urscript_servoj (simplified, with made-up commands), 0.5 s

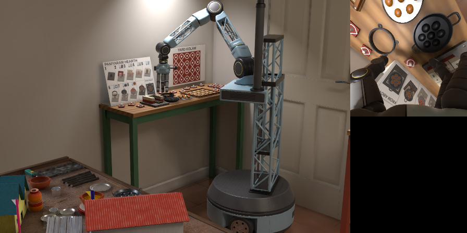R joints 41 42 61 114 -56 57 -60, 662 12 97, 5 -13 -99, -34 93 -14, 107, tips 0 -66 176, 30 125 157, 0 65 178, -30 124 157. Torso joints 474. Base. Camera -699 3164 770, 36 -90 -25, -93 -37 0
servoj([0.7163, 0.7294, 1.0639, 1.9836, -0.9712, 0.9954, -1.0517])
rq_move(75)
set_thumb([0.000, -0.066, 0.176])
set_index([0.030, 0.125, 0.157])
set_middle([0.000, 0.065, 0.178])
set_ring([-0.030, 0.124, 0.157])
set_torso([0.474])
set_base([0.000, 0.000, 0.0000])

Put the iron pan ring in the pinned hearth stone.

servoj([0.8716, 0.7929, 0.9747, 1.8886, -0.8222, 0.9262, -0.8553])
rq_move(74)
set_thumb([0.000, -0.067, 0.176])
set_index([0.030, 0.124, 0.157])
set_middle([0.000, 0.064, 0.178])
set_ring([-0.030, 0.125, 0.157])
set_base([0.000, 0.000, -0.0006])
